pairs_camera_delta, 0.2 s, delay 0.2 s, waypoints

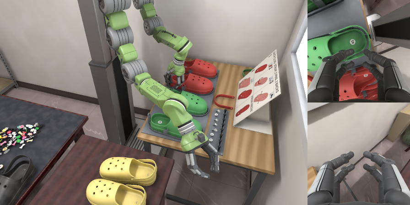R 190 237 777, 45 89 -11, -87 40 -30, 21, tips 18 -19 147, 18 19 147, -18 19 147, -18 -19 147. L 108 -105 1297, -15 70 70, -75 -54 38, 21, tips 19 19 146, 18 -19 147, -18 -19 147, -18 19 147. Base. Camera 898, -3 -75 -66

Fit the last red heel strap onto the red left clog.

R: position x=+0 y=+0 z=+0 grip=+1 thumb thumb_x=+0 thumb_y=+0 thumb_z=+0 index index_x=+0 index_y=+0 index_z=+0 middle middle_x=+0 middle_y=+0 middle_z=+0 ring ring_x=+0 ring_y=+0 ring_z=+0 | L: position x=+174 y=+13 z=+1 rotation rx=-1.9 ry=-11.0 rz=-25.1 grip=-1 thumb thumb_x=+0 thumb_y=+0 thumb_z=+0 index index_x=+0 index_y=+0 index_z=+0 middle middle_x=+0 middle_y=+0 middle_z=+0 ring ring_x=+0 ring_y=+0 ring_z=+0 | base forward=+0 left=+0 turn_left=+0.0
